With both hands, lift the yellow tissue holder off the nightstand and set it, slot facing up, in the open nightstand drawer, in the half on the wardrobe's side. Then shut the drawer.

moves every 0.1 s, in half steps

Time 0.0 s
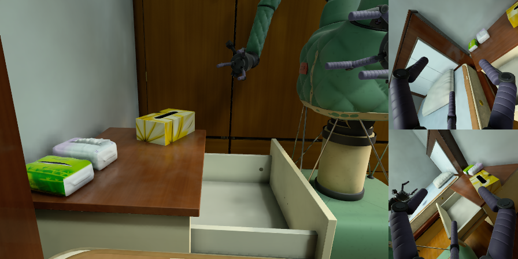C517 R538510500451507413413506550102e598424560 L565499361400507495499541591102e626409348

R502498501 L502496501
R498500499503496499500 L492500509506504496500
R492504494506490501500 L474508519515508491500
R481510489513484501500 L449518537525512483500
R470518485519482502500 L426526551535514474500
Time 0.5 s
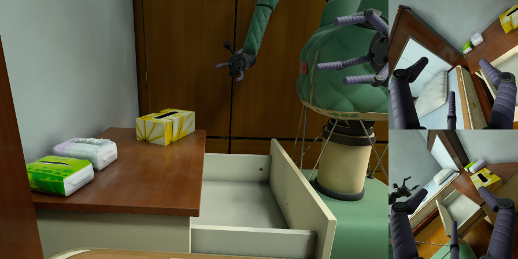C517 R537511499455510411411504545102e596424560 L561501363401512500504534594102e623408349

R462524481525484502500 L407532564543518466500
R455526478531484505500 L394538574548520460500
R453528477534488508500 L387540580550520454500
R451530477535490509460 L384542582549520452460
R451532477535494509460 L383542584548518449460
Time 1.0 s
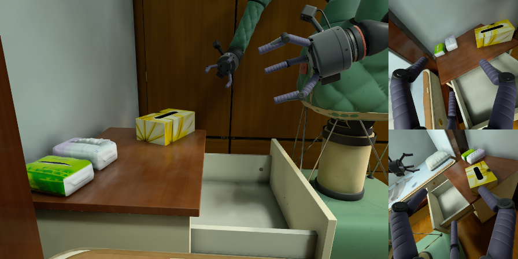C517 R526519494465531412406490534102e589423554 L535511381411539526524490597102e602401355

R451532477537496510460 L383542584546516450460
R449530478538496512500 L384540582541512450500
R450530478538498512500 L382540580539508451460
R450532478540498513460 L382542580534502452460
R450534478540498513460 L382544580529498454460
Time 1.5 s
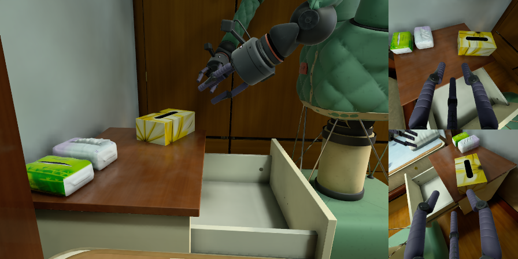C517 R515526489464550421407475527062e585422546 L511520397430556545521455587038e580403365

R450532480541498516460 L382544580524492456462
R450532480541498516460 L381546577521488457500
R454534480541498516460 L384546576519484460500
R453534482541498516462 L385548574517482461500
R455532483540500513500 L391546570515482465500
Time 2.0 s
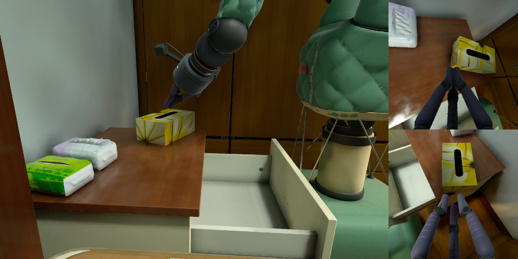C517 R503535484458569441411457512022e581423537 L483532415448568551493437577002e560413379

R459530484540500513500 L397544566514480469500
R464526487536502511500 L413538556509480474500
R474520491530502511500 L430530546504482482500
R483512495521502507500 L452518529498486488500
R493504497
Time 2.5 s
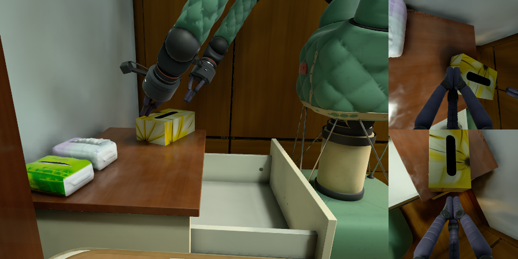C517 R496540481453578458414449502002e578426528 L466540426453574548473436572002e550425392

R498498499504502502500
L502498501
hold
hold
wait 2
R504496502 L504494500
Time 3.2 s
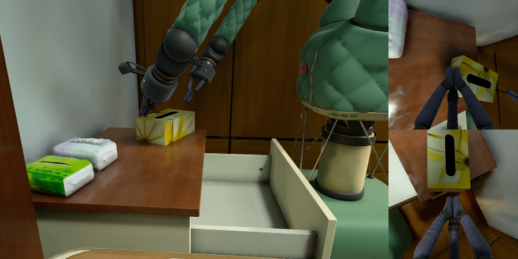C517 R496540481452578459414448502002e579426527 L465540426453574548473437572002e549426393

hold
hold
L504496502
hold
hold
R498512499 L500512504
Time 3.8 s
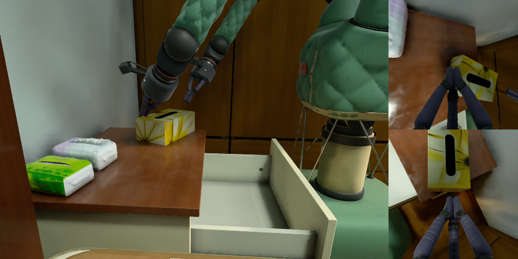C517 R496540481452578459414448502002e579426527 L466540426453574548473437572002e549426393

R493528495 L499528508
R491546492 L501546513
R490552487 L504550515
R491544485 L510546517
R492534483 L512534518
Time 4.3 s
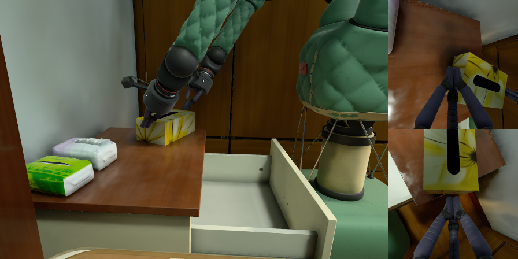C517 R494550479452578459414449502002e576435524 L466550429453574548473436572002e548434395

R492518483 L514520519500500500500
R492506483499500502500 L515508522501500498500
R491496485 L517504525503502497500
R491492485497498503500 L521504531506506496500
R489486484 L524500535
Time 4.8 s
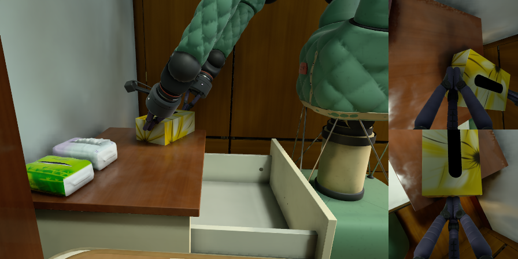C517 R493552477452578459415448502002e575438522 L467552430453574548472437572002e547435396

R490474483 L524490535
R490452483 L524468535
R490434483 L524450535
R489424484 L524440535
R489424484 L524440535
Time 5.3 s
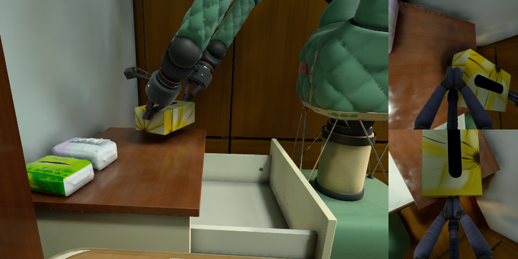C517 R493542477452578460415448502002e576431523 L467542430452574547472437572002e548427395

R489444484 L524460535
L524482535
hold
hold
hold
R502490475497494503500 L540506524509506493500
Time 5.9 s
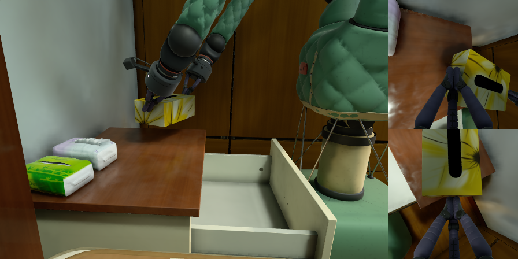C517 R492538477452578460414448502002e576425524 L467537430453575547472437572002e549422395

R513490466499492502500 L556508511512506492500
R529490454504488500500 L579508495515504491500
R539490445507486499500 L594508484517502490500
R549490438508482497500 L609506475518500488500
R555492433508480497500 L618506470520500489500
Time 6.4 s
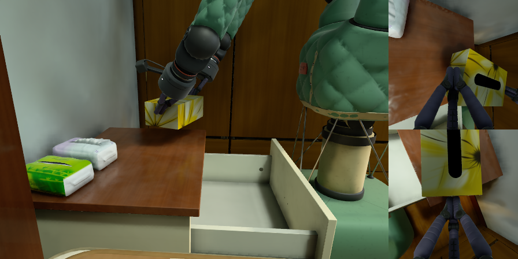C517 R500538471457581461413451493002e576420522 L479538422453573550468433567002e554419386

R558492431510480498500 L621506467519498491500
R559490430509480500500 L621506467521498492500
R560490428509480500500 L620506469519496491500
R558490427507480499500 L620506469518496493500
R560492428509480500500 L619506471517494492500
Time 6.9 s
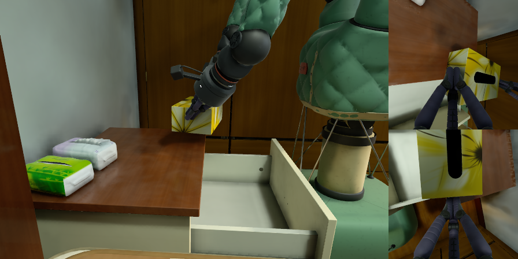C517 R513537460464586464414454478002e576413514 L499538409452570553462429559002e566415372

R560496428509480500500 L619508473516492494500
R559506425508480501500 L616518474515492496500
R558522427509480500500 L611532476515492496500
R549546432511484500500 L599558484512492497500
R538568442511488500500 L580582496511494496500
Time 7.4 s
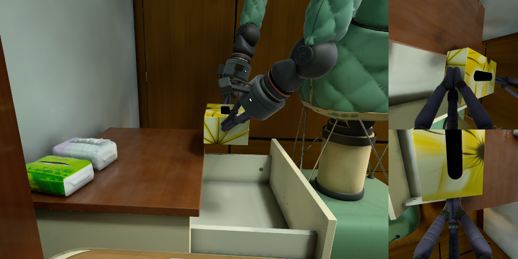C517 R528542447471591470417460461002e574412502 L523543394447567553455425549002e578418359

R524592456510494502500 L556604511508498497500e506606472
R510604467510498502500 L535616524e492620483
R500610476510500502500 L521622533503502497500
R494612480507500503500 L512624538501500498500
R484612482503500503500 L502624540499498497500
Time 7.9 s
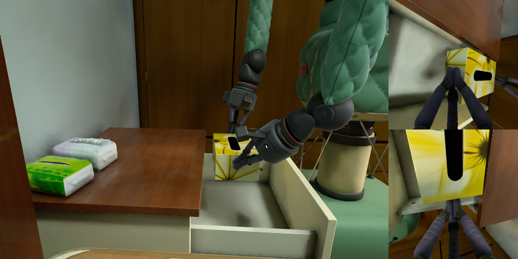C517 R532566443472594481417466455002e570431491 L529567391445567550452426547002e580440355

R474610484500500504500 L492622543499498497500
R465604485498500504500 L484616543499498497500
R463594484 L481606544499500497500
R468578484 L485590544
R475562483 L492574543
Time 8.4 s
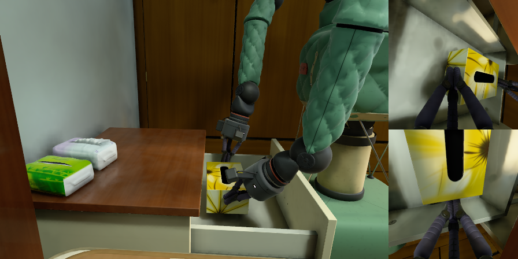C517 R527589444471595486417468455002e566454487 L524591392443569544450428549002e577463361

R481544483 L501556542505504498500
R487528484494498504510 L507538538505504498514
R494510493497498503509 L507520518503502499500
R499494502497500501500 L503506499500500500500
R501470507 L502506494
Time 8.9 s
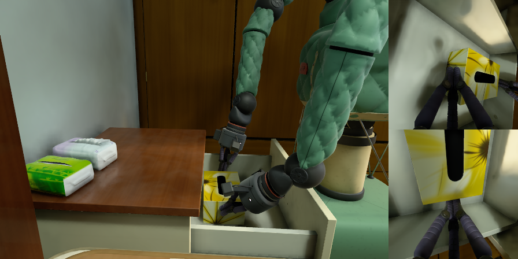C517 R525596444471595485417467455002e566461487 L523598392442569544450428548002e578471363

R502438510
R500402509 L500498509
R499380506500500500540 L503496523
R501372507500500500540 L505496539
R503372512500500500540 L506496553
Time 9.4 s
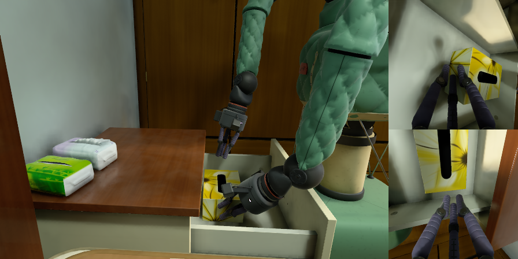C517 R525577445470594485417467456015e565442490 L523599394442569544450428549020e577471364

R506380522500500500540e505388524 L505496559
R505392533501500498540e504402530 L505494554
R507412540501500498540 L504496541
R507434540501500498540 L504496530
R505460528500500500540 L503496519
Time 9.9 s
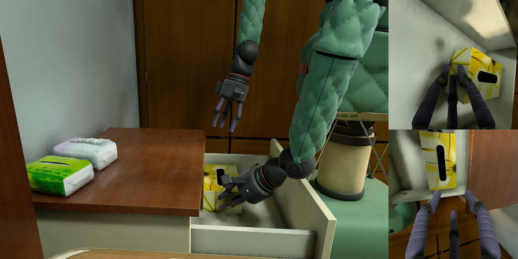C517 R526555452470594485417467456056e567421497 L524599404443569544450428549020e575471368

R502480516500500500540
R504494506500500500534
hold
hold
hold
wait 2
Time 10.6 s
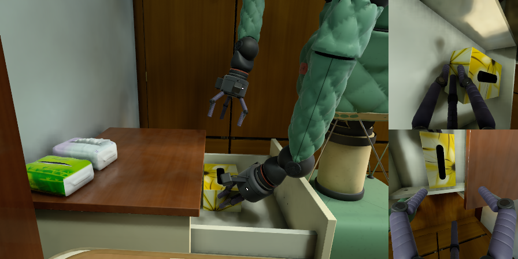C517 R526553454470594485417467456102e567419498 L524599405443569544450428549020e574471368

hold
L499496502
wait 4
L505476493498502499500
L513452486498504499500
L526422476496508500500
L542406474494512499500
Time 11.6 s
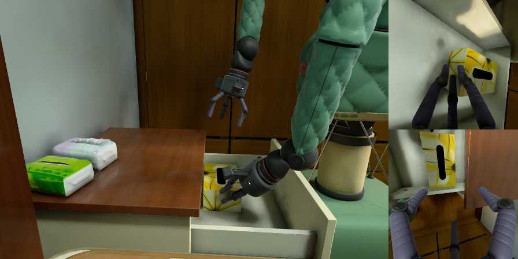C517 R526553453470594485417467456102e567419498 L525592403444570544451429550020e574464365

L558400477494512498500
L574404486494514498500
L588412493496514498500
L596420496496514498500
L601424498494512498500
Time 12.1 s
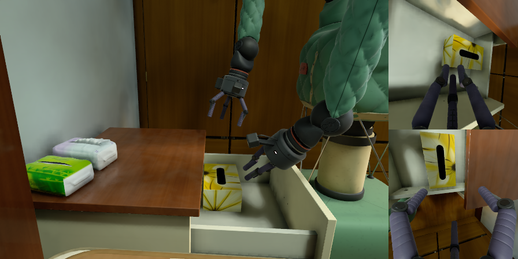C517 R526553454470594485417467456102e567419498 L541573399449573546455432558020e582443356

Re498500499 L603430499494512498500e552432461
L608442497494514498500
L614460493496514498500
L618480488496512498500
L617500487496508498500
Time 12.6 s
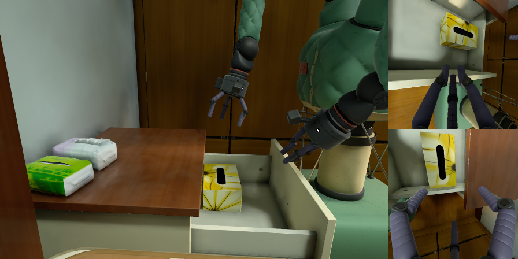C517 R526553454470594485417467456102e567419498 L565562398454575547460435565020e596431348

L590530489
L560556493
L527568499501502498500
L506562501
L493538501
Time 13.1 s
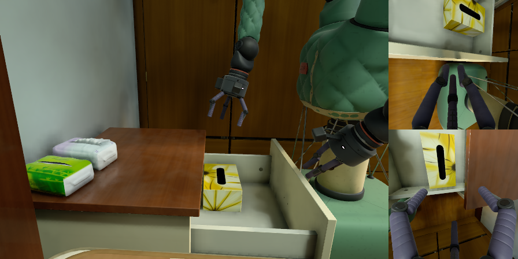C517 R526553454470594485417467456102e567419498 L578571396455576548461436566020e605442344

L486516503
L482502501
L480498502
L475498502499500502500
L466496503
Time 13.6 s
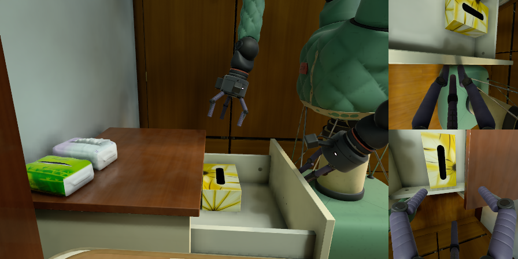C517 R526553453470594485417467456102e567419498 L574575396456576548461436566020e602444345

L450496504497498503500
L434496506497498503500
L416496507496498505500
L407496508498498506500
L401496507498498506500
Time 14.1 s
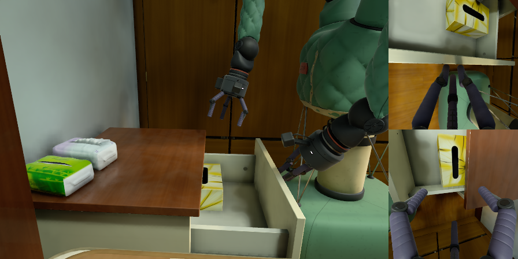C517 R526553454470594485417467456102e567419498 L559575397454576545461437567020e591444350

L398496508498498506500
L398496508496498505500
L398496508495498507500
L398496508
L400496509498496506500
